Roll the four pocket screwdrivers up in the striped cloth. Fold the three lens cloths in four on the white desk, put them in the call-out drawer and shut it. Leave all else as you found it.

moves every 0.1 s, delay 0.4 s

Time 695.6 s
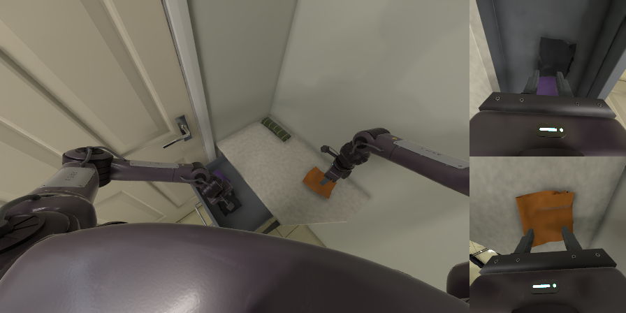C558 R607671327500600500571500571057e620561265 L490689314522596517422528444034e406587297 E509557

R500505499 L515489491509500487500
R499505499 L515490491509500487504
R495503499500498500500 L517495491510500487500
R491500499500495500500 L519499492511500486503
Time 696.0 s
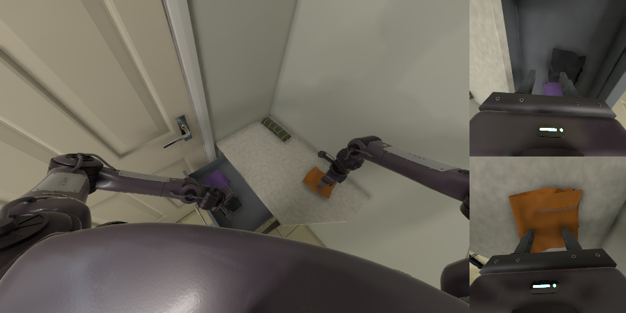C558 R608679327500600500571500571057e618566267 L497685310539588528429548449050e401587292 E509557

R490501499500494500500 L520501493510500486500e516521494
R489501499500494500500e497498506 L520501493510499486503e518522494
R486500498500492500500 L520501492511499486500
R483500497500489500500 L520501491511500486504
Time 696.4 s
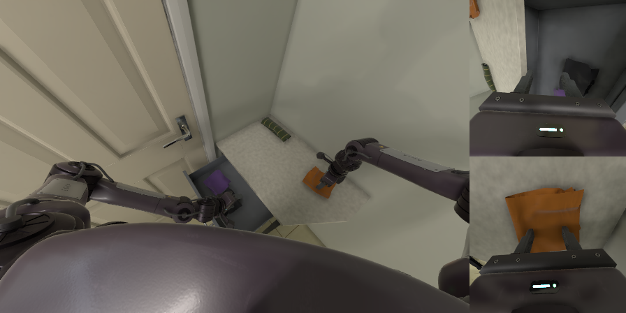C558 R608681327500600500570500571057e617567268 L504682306555574539440567457059e400591288 E509557

R482500496499487500500 L519501491510500486500
R482500496499487500500 L517500492509500487500
R482500497500488500500 L510499495506500492500
R482500497500488501500 L503499498
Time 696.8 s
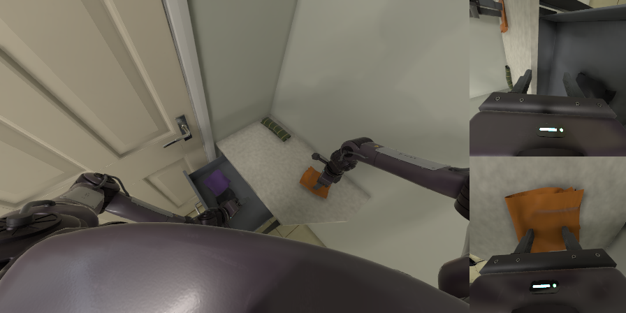C558 R603680327500600501562499578057e617565269 L513682303568554550456584468065e407600285 E509557

R482500497500488501500
R481500497500487500500
R481500497500487500500
R482500497500488500500
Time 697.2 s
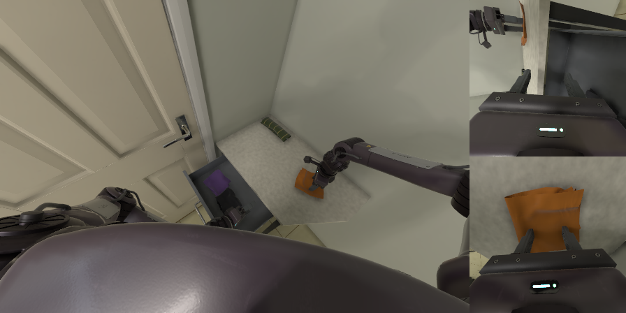C558 R596681326500600500547500588057e616565271 L520683300576535555472594480069e415609279 E509557

R483500497500488500500
R482500496499487500500
R481500497499487500500
R481500498500487500500
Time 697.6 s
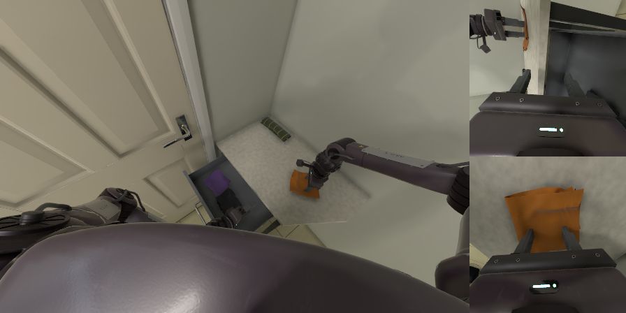C558 R588681325500600500529500596057e615565272 L521683299576534555472594480069e416609279 E509557

R482500497500487500500e492498510
R482500497500487500500
R482500498500487500500
R482500497500487500500
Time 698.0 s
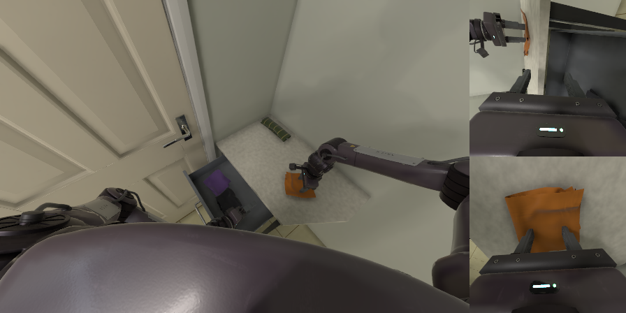C558 R581681325500600500511500599057e612565275 L520683300576535555472594480069e416609279 E509557

R483500497500487500500
R483500498500487500500
R482500498500487500500
R482500498499487500500
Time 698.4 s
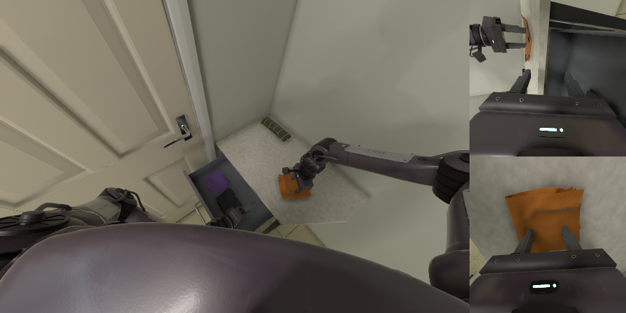C558 R573680324500600500492500600057e610564278 L521683300576535555472594480069e416609279 E509557

R482500498499487500500
R483500498500487500500
R485500496500490500500
R487500496500493500500
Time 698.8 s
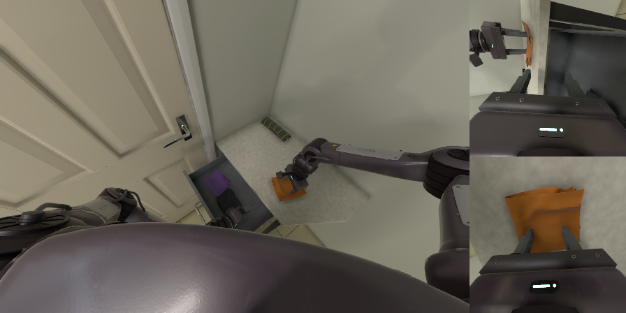C558 R566680323500600501472500596057e607564281 L521683300576535555472594480069e416609279 E509557

R488500496500494500500
R488500495500494500500
R487500495500494500500
R487500496500494500500e491499507
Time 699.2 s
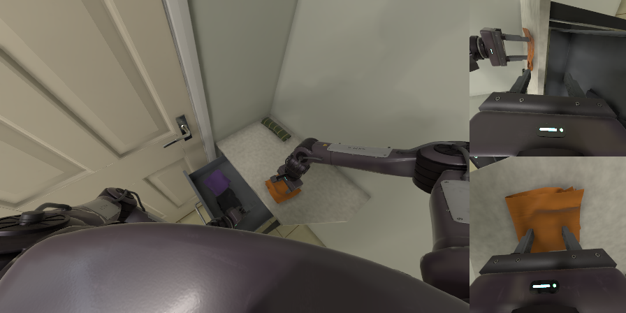C558 R559680323500600500456500590057e603565285 L521683299576535555472594480069e416609279 E509557

R488500496499494500500
R488501495499495500500
R490500494500497500500
R490500493
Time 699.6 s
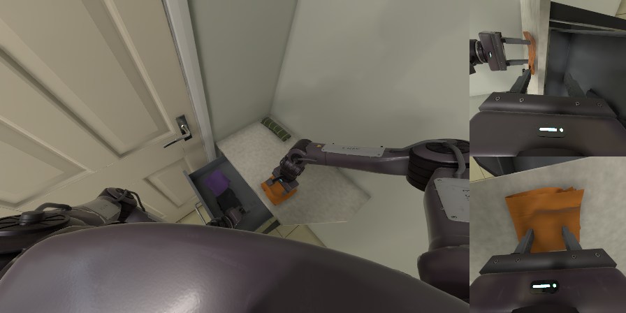C558 R554680321500600501448500585057e601565286 L521683299576535555472594480069e416609279 E509557

R490501492
R491500492
R492500492
R491501492
